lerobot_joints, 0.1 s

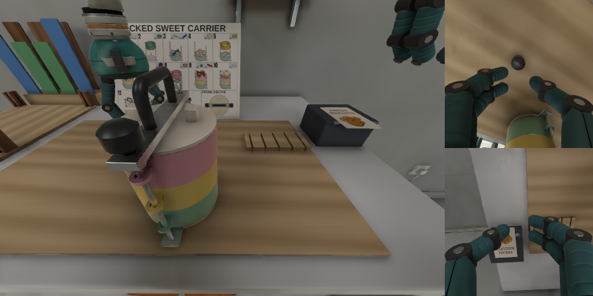R joints 93 78 -71 115 104 -90 -31, 403 -249 222, 0 0 -100, 2 100 0, 24, tips 0 -21 145, 12 20 146, -12 20 147. L joints 83 53 -75 89 -92 83 -11, 505 185 82, -1 0 -100, 44 -90 -1, 27, tips 0 22 146, 12 -22 147, -12 -21 147. Torso joints 484. Base. Head 0 37. Camera 195 0 233, 80 0 -60, 0 -100 0
{"right_j1.pos": 93.2, "right_j2.pos": 77.8, "right_j3.pos": -71.2, "right_j4.pos": 114.8, "right_j5.pos": 103.9, "right_j6.pos": -90.1, "right_j7.pos": -30.8, "right_grip.pos": 19, "right_thumb_x.pos": 0.0, "right_thumb_y.pos": -20.7, "right_thumb_z.pos": 145.2, "right_index_x.pos": 11.5, "right_index_y.pos": 20.0, "right_index_z.pos": 146.5, "right_middle_x.pos": -11.5, "right_middle_y.pos": 20.0, "right_middle_z.pos": 146.9, "left_j1.pos": 82.8, "left_j2.pos": 52.6, "left_j3.pos": -74.8, "left_j4.pos": 88.6, "left_j5.pos": -91.8, "left_j6.pos": 82.8, "left_j7.pos": -10.7, "left_grip.pos": 21, "left_thumb_x.pos": 0.0, "left_thumb_y.pos": 22.5, "left_thumb_z.pos": 145.9, "left_index_x.pos": 11.5, "left_index_y.pos": -21.7, "left_index_z.pos": 146.7, "left_middle_x.pos": -11.5, "left_middle_y.pos": -21.4, "left_middle_z.pos": 146.7, "t1.pos": 483.5, "forward.pos": 0.0, "left.pos": 0.0, "turn_left.pos": 0.0, "pan.pos": -0.1, "tilt.pos": 37.2}

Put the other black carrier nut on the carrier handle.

{"right_j1.pos": 93.2, "right_j2.pos": 77.8, "right_j3.pos": -71.2, "right_j4.pos": 114.8, "right_j5.pos": 103.9, "right_j6.pos": -90.1, "right_j7.pos": -30.8, "right_grip.pos": 18, "right_thumb_x.pos": 0.0, "right_thumb_y.pos": -21.4, "right_thumb_z.pos": 145.1, "right_index_x.pos": 11.5, "right_index_y.pos": 19.5, "right_index_z.pos": 146.4, "right_middle_x.pos": -11.5, "right_middle_y.pos": 20.9, "right_middle_z.pos": 146.9, "left_j1.pos": 81.9, "left_j2.pos": 51.9, "left_j3.pos": -75.3, "left_j4.pos": 87.0, "left_j5.pos": -92.8, "left_j6.pos": 81.5, "left_j7.pos": -12.3, "left_grip.pos": 22, "left_thumb_x.pos": 0.0, "left_thumb_y.pos": 21.7, "left_thumb_z.pos": 145.9, "left_index_x.pos": 11.5, "left_index_y.pos": -21.6, "left_index_z.pos": 146.8, "left_middle_x.pos": -11.5, "left_middle_y.pos": -21.8, "left_middle_z.pos": 146.6, "t1.pos": 483.6, "forward.pos": -0.2, "left.pos": 0.0, "turn_left.pos": 0.0, "pan.pos": -0.1, "tilt.pos": 37.2}
